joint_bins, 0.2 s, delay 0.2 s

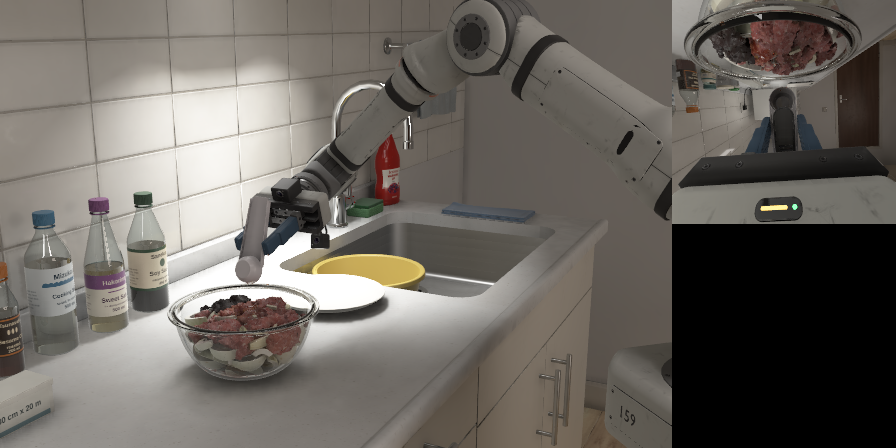R joints 61 53 77 66 89 -134, 524 -420 181, 68 66 -31, -70 71 -1, 36. Torso joints 532. Camera 698 665 475, -25 -94 -24, -96 26 -1

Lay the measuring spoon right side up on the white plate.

126 123 130 121 120 131 62 128
